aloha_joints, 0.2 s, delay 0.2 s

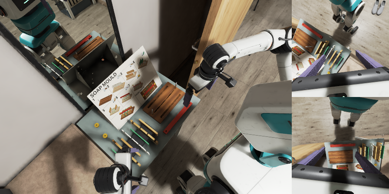R joints 128 17 -92 92 -53 97 -103, 371 -27 1166, 0 0 -100, 0 100 0, 128. L joints 42 98 -14 118 -58 102 -96, 302 369 1093, 4 -26 -97, -79 59 -19, 128. Torso joints 361. Base. Camera 199 342 1856, 39 -24 -89, -60 -80 -5
[0.726, 1.717, -0.244, 2.064, -1.011, 1.774, -1.679, 1.00, 2.243, 0.295, -1.611, 1.601, -0.921, 1.699, -1.804, 1.00, 0.361, 0.000, 0.000, 0.000]

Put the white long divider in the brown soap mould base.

[1.040, 1.487, -0.588, 2.071, -1.133, 1.811, -1.250, 1.00, 2.238, 0.297, -1.609, 1.606, -0.925, 1.698, -1.801, 1.00, 0.363, 0.000, 0.000, 0.000]
